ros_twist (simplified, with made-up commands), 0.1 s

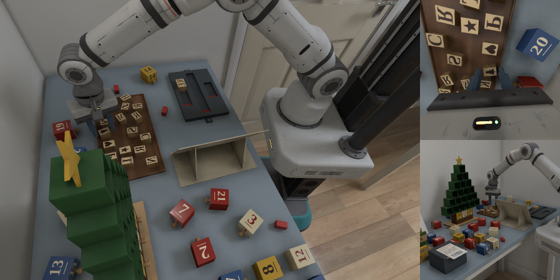R 699 112 37, 0 0 -100, 85 53 0, 39. Base. Camera 463 564 601, -11 -60 -79, -99 4 11

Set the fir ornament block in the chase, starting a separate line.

twist: {linear: {x: 0.002, y: 0.000, z: -0.021}, angular: {x: 0.04, y: 0.01, z: 0.00}}
gripper: {position: 0.039}
cmd_vel: {linear: {x: 0.000, y: 0.000}, angular: {z: 0.00}}
